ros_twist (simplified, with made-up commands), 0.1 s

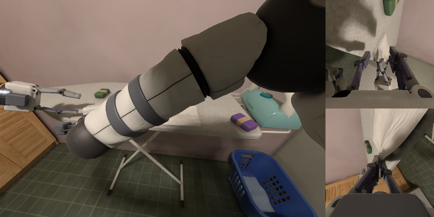R 444 242 916, 77 49 -41, -40 -13 -91, 2. L 468 360 935, 44 -78 -44, 43 -25 87, 50. Camera 154 6 1151, 82 6 -58, 7 -100 0

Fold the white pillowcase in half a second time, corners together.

right_twist: {linear: {x: 0.007, y: -0.025, z: 0.045}, angular: {x: 0.13, y: 0.05, z: -0.09}}
right_gripper: {position: 0.000}
left_twist: {linear: {x: 0.000, y: 0.000, z: 0.000}, angular: {x: 0.00, y: 0.00, z: 0.00}}
left_gripper: {position: 0.050}
